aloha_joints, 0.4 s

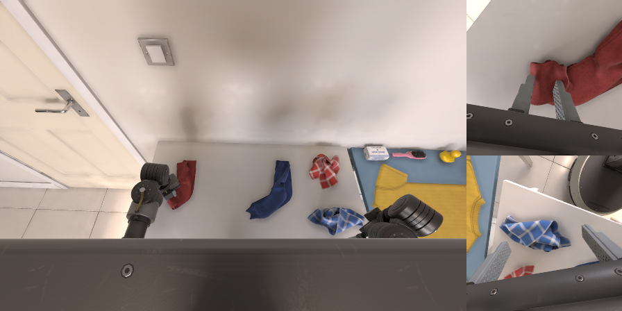R joints -15 -6 35 127 11 -112 -76, 235 -421 930, 0 0 -100, -51 86 0, 110. L joints -1 2 -2 89 -3 -90 41, 396 266 796, -3 4 -100, 57 -82 -5, 30. Torso joints 940. Base. Head 0 60. Camera 117 0 1619, 50 0 -87, 0 -100 0
[-0.019, 0.038, -0.042, 1.555, -0.056, -1.562, 0.711, 0.27, -0.258, -0.101, 0.619, 2.215, 0.188, -1.950, -1.334, 1.00, 0.940, 0.000, 0.000, 0.000, 0.000, 1.046]

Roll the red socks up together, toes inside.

[-0.052, -0.027, 0.094, 1.653, -0.096, -1.588, 0.615, 0.32, -0.258, -0.101, 0.619, 2.216, 0.187, -1.951, -1.332, 1.00, 0.940, 0.000, 0.000, 0.000, 0.000, 1.046]
